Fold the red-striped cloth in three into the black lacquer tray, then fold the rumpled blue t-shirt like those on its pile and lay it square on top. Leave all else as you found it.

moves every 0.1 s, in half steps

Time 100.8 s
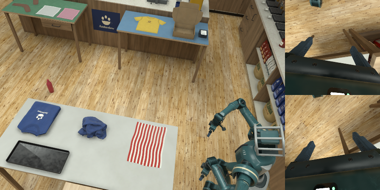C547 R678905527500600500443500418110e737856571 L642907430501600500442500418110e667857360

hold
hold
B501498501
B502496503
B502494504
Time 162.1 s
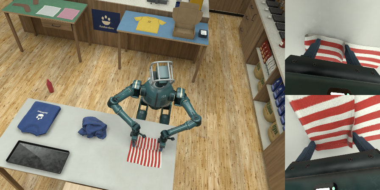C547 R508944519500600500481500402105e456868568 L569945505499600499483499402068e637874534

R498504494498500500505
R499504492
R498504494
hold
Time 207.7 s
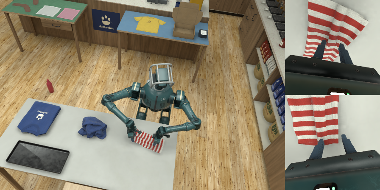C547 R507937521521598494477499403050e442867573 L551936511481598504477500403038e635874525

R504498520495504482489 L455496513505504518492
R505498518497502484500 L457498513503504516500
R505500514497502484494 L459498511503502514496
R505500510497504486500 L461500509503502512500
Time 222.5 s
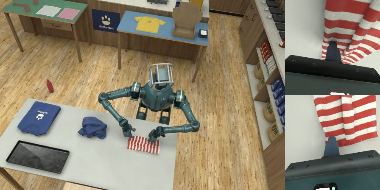C547 R501943528537593493482499402000e431876586 L539945521463593507482500402000e634882524

hold
R496504500
hold
hold
R496498502502502500510
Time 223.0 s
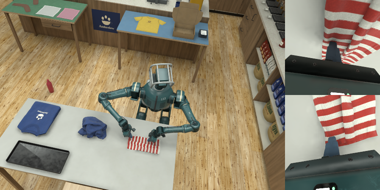C547 R500943528537593493482500402000e431876587 L539945521463593507482500402000e634882524

R496490502502502500513
R500480500500500500500
R502474498500498500511
R500476498
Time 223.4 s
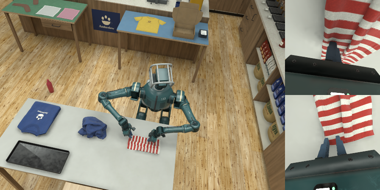C547 R500939528537593493482500402020e431875587 L539945521463593507482500402000e634882524

R498482500500500502513
R500492500
R500498496500500504517
R498500494501500510500
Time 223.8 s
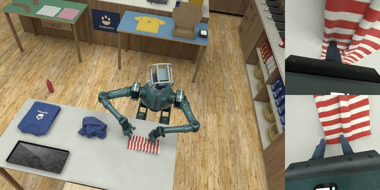C547 R500937528535594493482499402046e431874587 L539945521463593507482500402000e634882524

R499500492503500514517
R499500492503500516500e518478473
R499502492505500518517
R499502490504500520500
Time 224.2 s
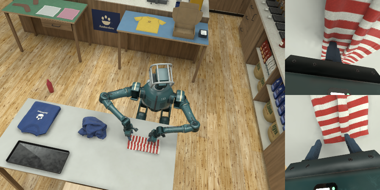C547 R500937526522597496482500402072e435870582 L539945521463593507482500402000e634882524

R499502488504500520517
R499500490504500520500
R499500490503500518517
R499500490503500516500
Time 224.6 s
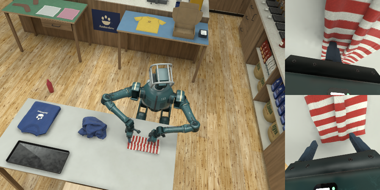C547 R499937524508600498482500402097e441866575 L539945521463593507482500402000e634882524

R499500492503500514517
R498502494501500512500
R498502498501500508500
R500504498
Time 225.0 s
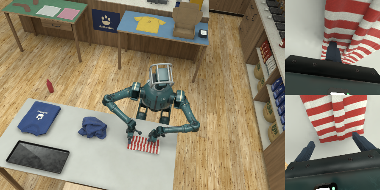C547 R499937523500600500482500402110e444865571 L539945521463593507482500402000e634882524

R500508498
R500516500
R500520500
R500520500
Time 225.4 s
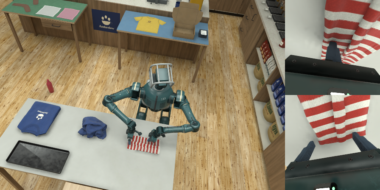C547 R499940523500600500482500402110e444866570 L539945521463593507482500402000e634882524

R500518500
R500516500
R500512500
hold
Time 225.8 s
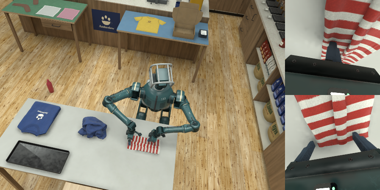C547 R499944523500600500482500402110e444867570 L539945521463593507482500402000e634882524

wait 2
R500502502
hold
R500500506
R501500510
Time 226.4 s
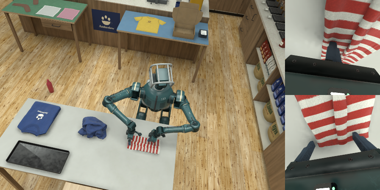C547 R499944523500600500482500402110e444868570 L539945521463593507482500402000e634882524

R503500512e500492504
R503500514
R503500516
R503502516
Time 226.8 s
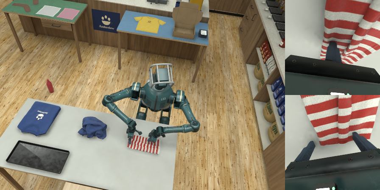C547 R500944527500600500482500402110e443866571 L539945521463593507482500402000e634882524

R503502516
R503500516
R503500516
R503500514
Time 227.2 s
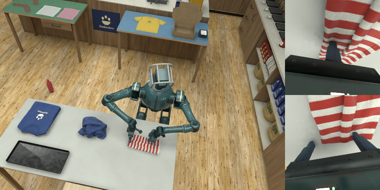C547 R501944530500600499482499402110e442866572 L539945521463593507482500402000e634882524

R501500512
R501502512
R501502508
R502500504
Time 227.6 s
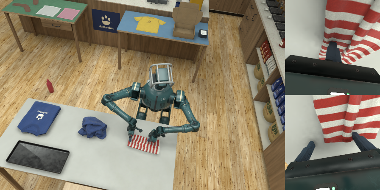C547 R501944533500600499482499402110e442866573 L539945521463593507482500402000e634882524

hold
hold
hold
R500498500 L500502500
R500492500 L500496500
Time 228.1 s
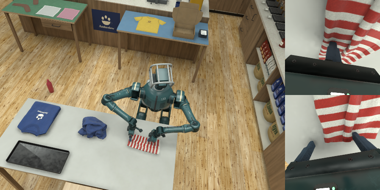C547 R501943533500600500482500402110e442866573 L539945521463593507482500402000e634882524

R500484498 L500486500
R500480496 L500476502
R498478494 L500474502
R498478494 L500476500
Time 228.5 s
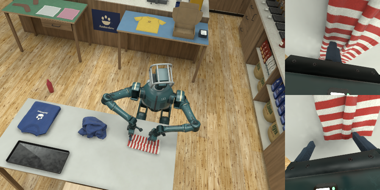C547 R501939532500600500482500402110e442865574 L539940521463593507482500402000e634880525

R498484494 L500480498
R499490492500500500488 L500486498
R499494490 L502494496500500498500
R501498488500502500480 L505498492498500496510
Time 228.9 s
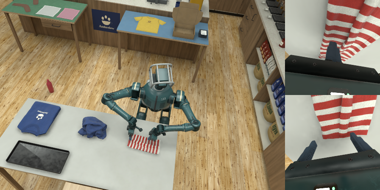C547 R500937530500600500482500402094e442864574 L540937520464593507482500402000e634879525

R501500484502504500500 L509500485499500492507
R502500478502504500485 L514502477499500490508
R502500472502506500500 L516502471499502488500
R504502470500506500485 L520502469499502484503e484486497
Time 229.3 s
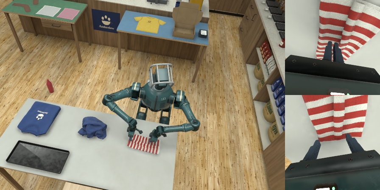C547 R501937525500600501478501403070e444864571 L543938515472596506481501402008e633878524

R504500468500508498500 L523502466499500482500e480484496
R504500468502508498486 L523502462499500482500e484484499
R504502468502508500500e519500481 L523500462499500482500e480488498
R504500468502506500485 L523500462497500482504
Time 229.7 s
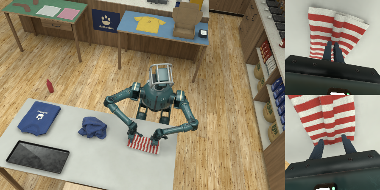C547 R502937518501600502472502404048e448864567 L548938507485599506481503402012e629875524

R504498470502506500500 L523500464497500482500
R504500472502506500485 L521500465499500484500
R504500476500506500500 L518500469499500486500
R503500482500506500485 L516502477499500488504
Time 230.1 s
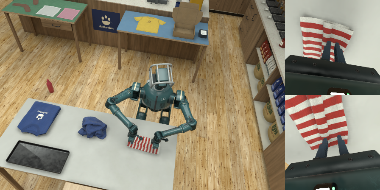C547 R503937513501600504469504405028e452865563 L552938500496600505481504402012e625873523

R501500486 L511500483499500492500
R501500490500502498500 L507500488498500494500
L502500494
R500500500500500500500
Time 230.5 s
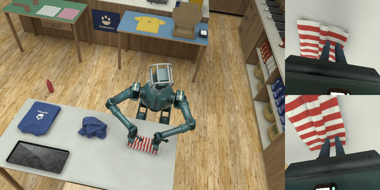C547 R503937511502600504466504406016e453865562 L554938497501600504482504402016e623873523

R500500500
hold
hold
R500504500 L500504500
R500508500 L500508500
